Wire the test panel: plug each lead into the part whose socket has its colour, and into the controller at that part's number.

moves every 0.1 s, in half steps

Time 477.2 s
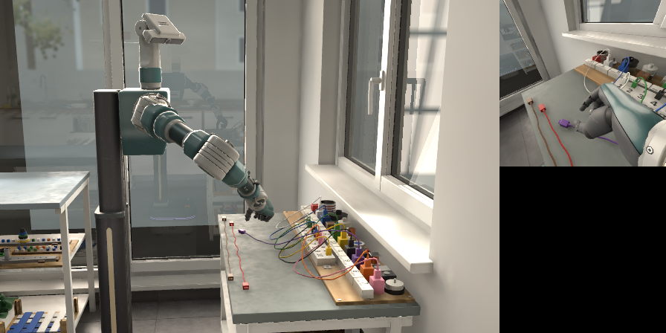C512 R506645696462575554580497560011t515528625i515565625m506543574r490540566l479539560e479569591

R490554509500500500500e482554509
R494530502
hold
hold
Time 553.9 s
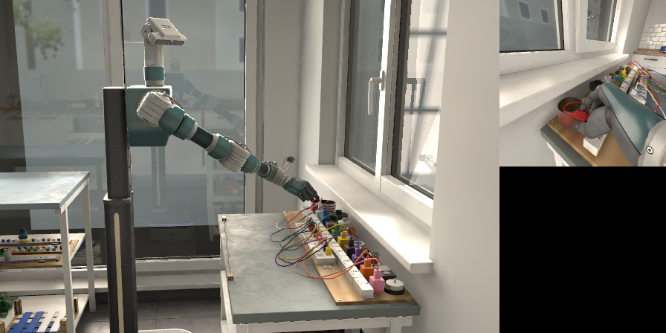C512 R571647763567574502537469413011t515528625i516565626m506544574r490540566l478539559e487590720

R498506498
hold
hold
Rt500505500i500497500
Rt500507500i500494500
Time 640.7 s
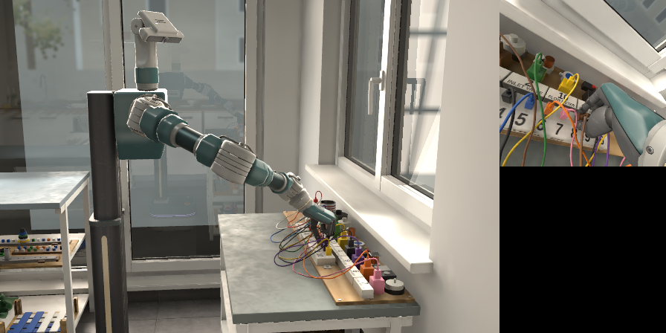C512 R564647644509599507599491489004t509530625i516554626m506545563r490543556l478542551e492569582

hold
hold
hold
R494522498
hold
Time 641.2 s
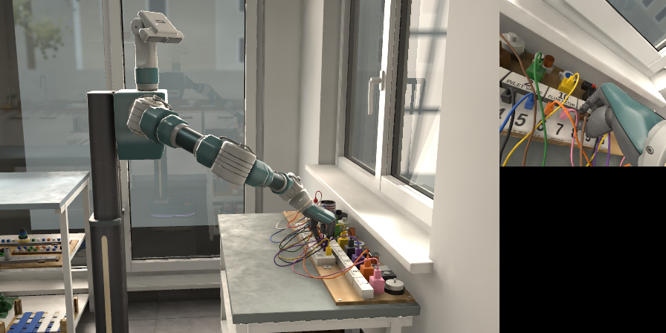C512 R564647645509599506599492487004t509530624i516554626m506545563r490543556l478542551e491570582

R494522496
R494520498
R496510500
R498498502
R498494502500500500500
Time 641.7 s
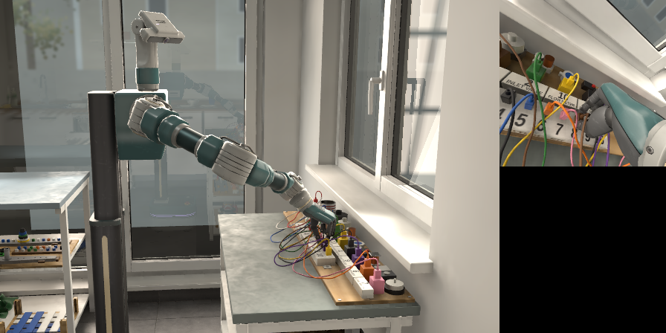C512 R564647645508599506599493487004t509530625i516554626m506545563r490543556l478542551e492569582

R498492502
R498490502
hold
hold
R498496504t509535486i507466482
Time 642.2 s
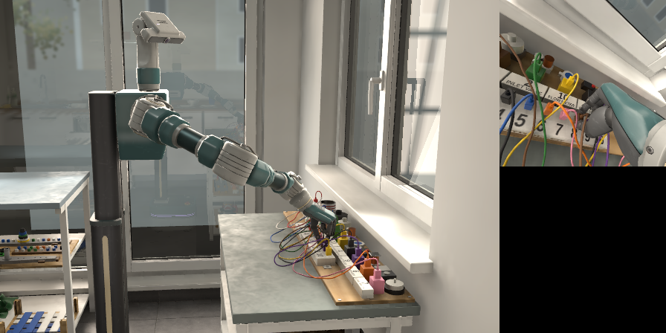C512 R564647645508599506599493487004t509530625i516554626m506545563r490543556l478542551e491569582

R498500504t509533488i506469484
Rt508525492i504478490m500499502r500499502l501499501
Rt507511497i501496497m500500506r500499503l501499503
Rt506500499i499509499m500498508r500498508l501497506
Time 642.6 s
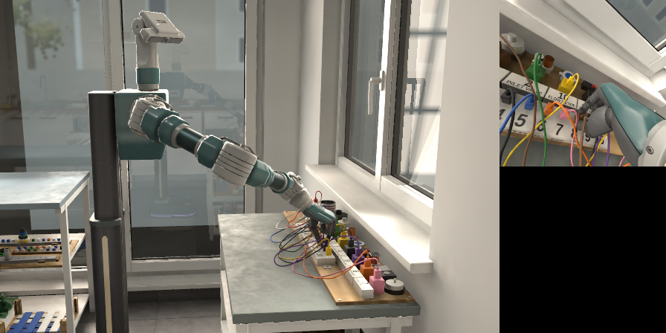C512 R564647645509599506599492487005t509530625i516555626m506545566r490542558l478541552e491570582

Rt506499500i498511499m500497506r500498507l501498507
Rt507499500i499511499m500499504
Ri499506500m500500502r500499503l500500502
Rt505502499i500501500m500501502l500500501
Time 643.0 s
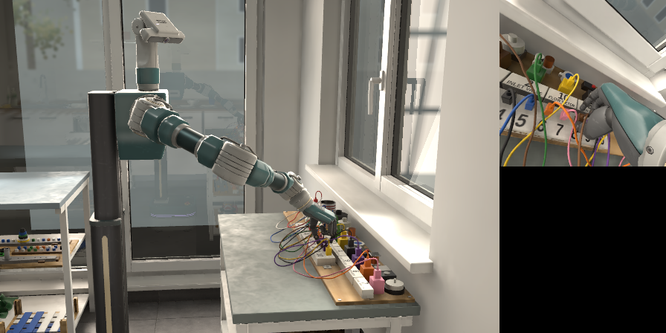C512 R564647645509599506599492487013t514526625i515566625m506543572r490540565l479539559e491570582

R498496500m500501502
R496476500
R496452502t503503499e501472490
R492428502500498500500t502504500
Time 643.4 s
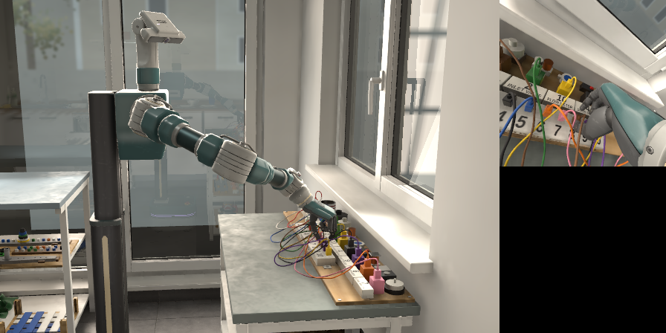C512 R564642645509599507599492487013t517527624i515566625m506544574r490540566l479539560e491567581

R486412503498496502500t501503500
R472408502496494504500t499501500
R458408502496492504500t498500500
R440422501496488504500t498499500e478460467
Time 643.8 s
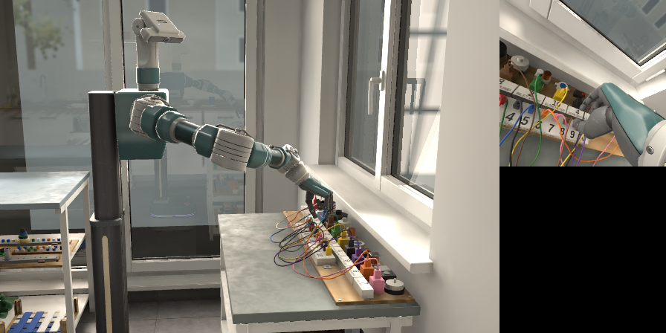C512 R559623645507600505599494492010t517530624i515566625m506544574r490540566l479539560e489558576

R426436502496488504500t498499500e474462465
R412454503494488506500e472472467
R404470503494488506500e470484470
R400482504496488506500e466492468
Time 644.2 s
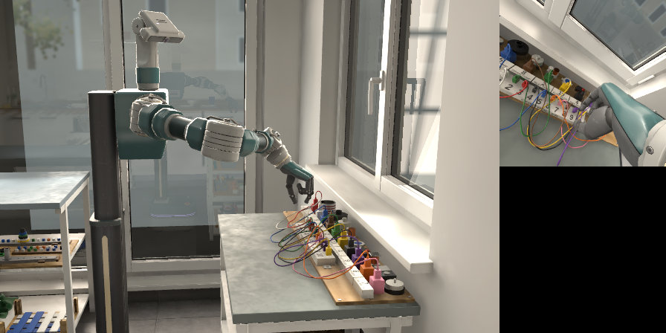C512 R542612646503600503600497501011t515529624i515566625m506544574r490540566l479539560e484552569

R400490502496490506500e468492472
R410496501496492504500
R426500502498494502500
R454502505498496502500
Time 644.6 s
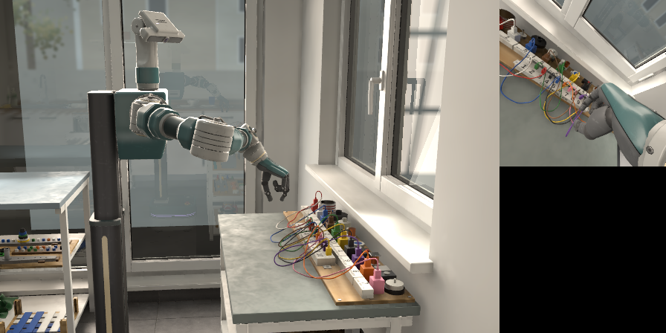C512 R523611646501600501600499507011t515529624i515566625m506544574r490540566l479539560e478551564

hold
hold
hold
hold
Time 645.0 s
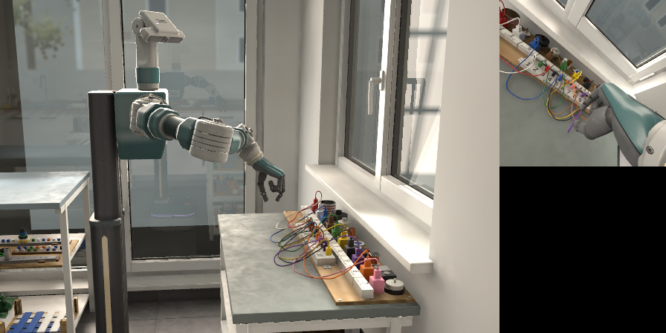C512 R521611646500600500600500508011t515529624i515566625m506544574r490540566l479539560e478552564

hold
hold
hold
hold
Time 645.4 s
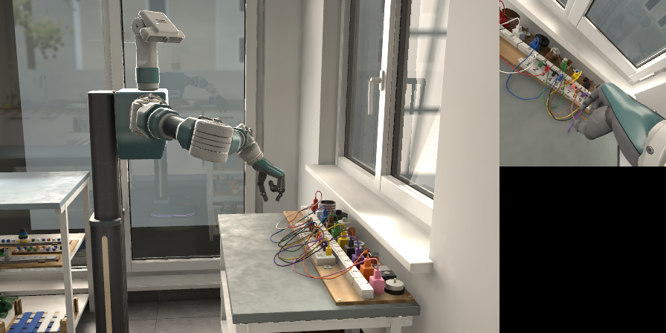C512 R521611646500600500600500508011t515529624i515566625m506544574r490540566l479539560e478552564

hold
hold
hold
hold
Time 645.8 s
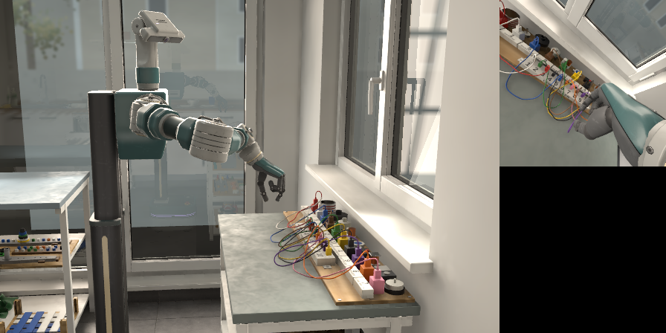C512 R521611646500600500600500508011t515529624i515566625m506544574r490540566l479539560e478552564

done
